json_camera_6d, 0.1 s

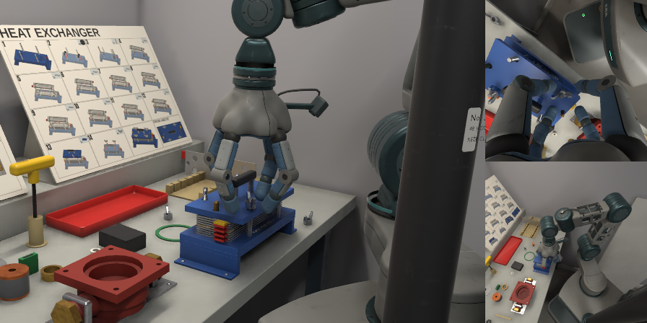R 8 50 812, -5 97 26, -58 18 -80, 54, tips 0 -36 158, 36 0 157, 0 36 158, -36 0 158. Base. Camera 369, 5 -96 -26
{"arm": {"position": [0.008, 0.050, 0.812], "rotation": [0.815, 0.190, -0.548, -0.577, 0.179, -0.797], "gripper": 0.054, "thumb": [0.000, -0.036, 0.158], "index": [0.036, 0.000, 0.157], "middle": [0.000, 0.036, 0.158], "ring": [-0.036, 0.000, 0.158]}, "base": [0.000, 0.000, 0.000]}

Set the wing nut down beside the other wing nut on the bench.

{"arm": {"position": [0.008, 0.050, 0.812], "rotation": [0.815, 0.190, -0.547, -0.577, 0.180, -0.797], "gripper": 0.052, "thumb": [0.000, -0.034, 0.158], "index": [0.035, 0.000, 0.157], "middle": [0.000, 0.035, 0.158], "ring": [-0.034, 0.000, 0.158]}, "base": [0.000, 0.000, 0.001]}
